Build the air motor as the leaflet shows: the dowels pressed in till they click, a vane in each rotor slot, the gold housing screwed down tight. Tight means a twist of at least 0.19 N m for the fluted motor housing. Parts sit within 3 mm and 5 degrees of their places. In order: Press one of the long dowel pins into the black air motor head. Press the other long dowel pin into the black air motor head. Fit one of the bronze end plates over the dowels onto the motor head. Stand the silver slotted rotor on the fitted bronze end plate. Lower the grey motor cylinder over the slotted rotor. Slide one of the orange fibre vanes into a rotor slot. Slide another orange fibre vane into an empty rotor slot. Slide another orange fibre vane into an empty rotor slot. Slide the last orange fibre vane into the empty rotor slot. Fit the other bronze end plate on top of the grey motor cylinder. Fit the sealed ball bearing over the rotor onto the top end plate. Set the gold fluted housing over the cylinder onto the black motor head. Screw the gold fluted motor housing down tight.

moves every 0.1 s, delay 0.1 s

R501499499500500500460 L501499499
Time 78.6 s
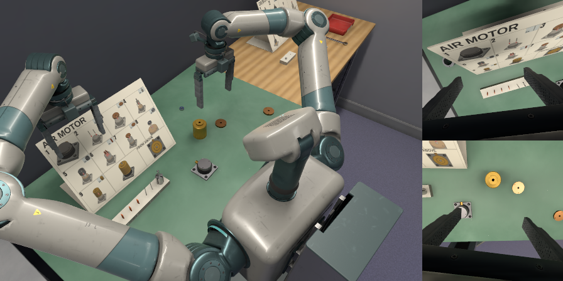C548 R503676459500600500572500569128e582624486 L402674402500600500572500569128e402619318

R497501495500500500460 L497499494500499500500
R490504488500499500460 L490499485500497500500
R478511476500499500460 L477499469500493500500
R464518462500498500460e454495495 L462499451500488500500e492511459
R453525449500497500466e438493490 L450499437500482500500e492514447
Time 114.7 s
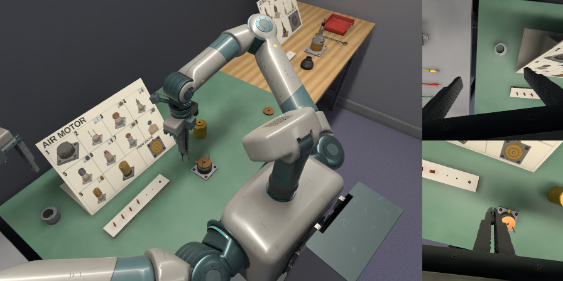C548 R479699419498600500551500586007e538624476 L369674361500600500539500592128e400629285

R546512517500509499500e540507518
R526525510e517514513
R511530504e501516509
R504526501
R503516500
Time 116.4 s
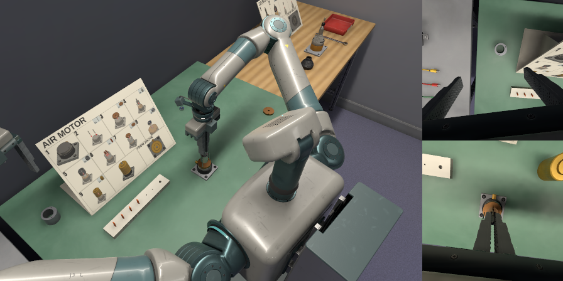C548 R493710425500600501559500581007e552629484 L369674361500600500539500592128e400629285

R502503500
R502503500
R502503500
R501504500
R501503500
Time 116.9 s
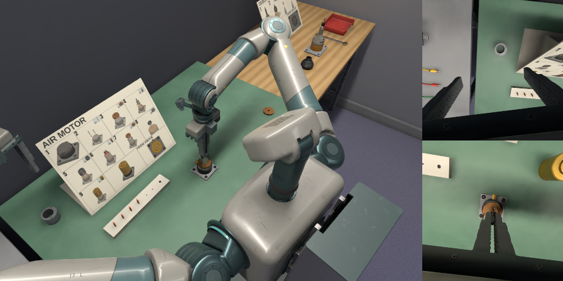C548 R493712425499600500559500581007e552630485 L369674361500600500539500592128e400629285

R501502500
R501501500
hold
hold
R501501500500500500512
hold
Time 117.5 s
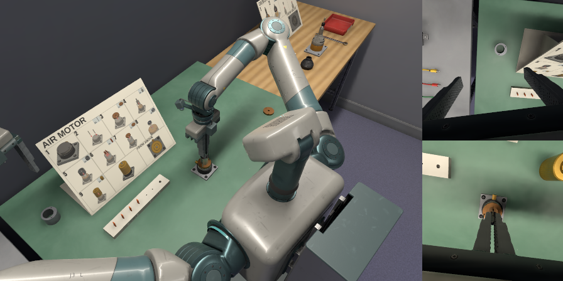C548 R493713425500600500559500581009e551631485 L369674361500600500539500592128e400629285

hold
hold
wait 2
R502484500 L501508502500497500460
R504469502e513484496 L500521506500493500460
R514457514500503500500e533482501 L499542511500483500460
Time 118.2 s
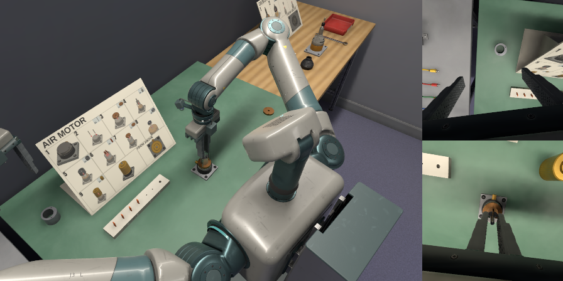C548 R493711425500600500559500581019e551630485 L369675361500600500537500593104e399630285

R529456529500505500500e553487506 L497560516500473501480
R544466546500508500500e573500513 L497575520500463501500
R554478557500510500500e586511515 L497582523500458501500
R560489564500512500500e591523514 L497581522501459500500
R562494566500513500500e592529509 L497574519501464500500
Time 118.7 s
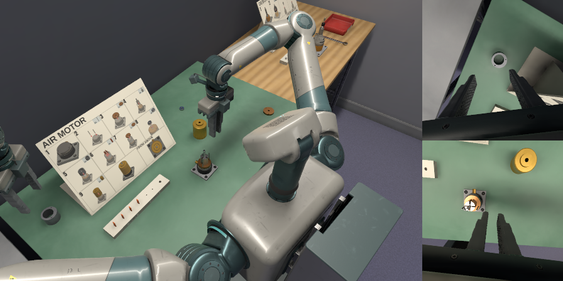C548 R506698439499600500566500575019e572627487 L367700368500600499497501600069e396636288

R563497566500514499500e590533504 L498559513501474500500
R564498566500515499500e586535498 L499542509501483500500
R564498567500516499500e580537493 L500524505501491501500
R564498567501516499500e574536489
R564498567501516499500e567536486
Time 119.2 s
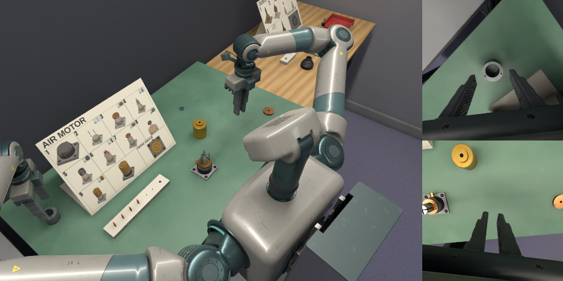C548 R529696465499600499579502561019e608639489 L366720373500600500468500595069e393643292

R564498567501515499500e559535484
R563498567501514499500e552533483
R563499567501513499500e544530483
R559499563501511499500
R553499556501509498500
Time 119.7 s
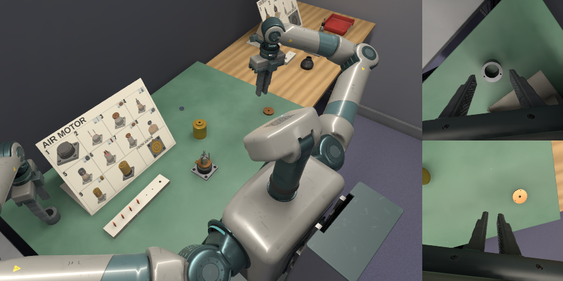C548 R553695492498600499589502545019e633653483 L366721373499600500467500594069e393643292

R542499543501506498500
R530499531501504498500 L500500499
R518499518501503499500
hold
hold
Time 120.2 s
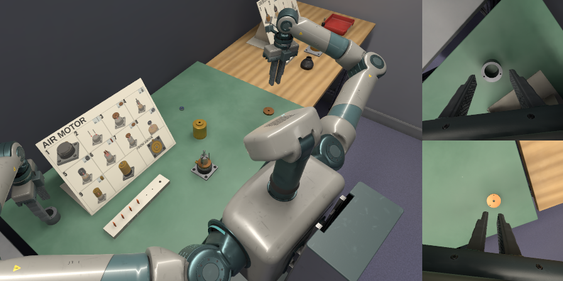C548 R566695506499600499592501538019e641660479 L366721373499600500467500594069e393643292

hold
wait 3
R500499499
R499498498 L499499498
hold
L499500497
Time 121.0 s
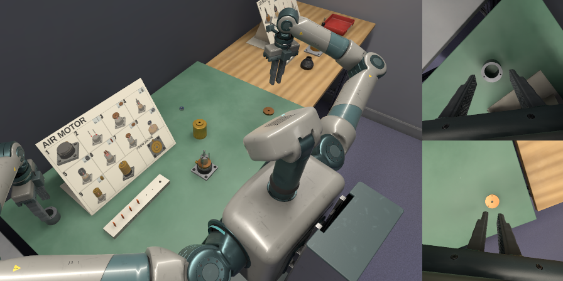C548 R567695507500600500593500538019e641660479 L366721373499600500467500595069e393643292

hold
R500499499
L500499499
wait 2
L501504499
L501510499
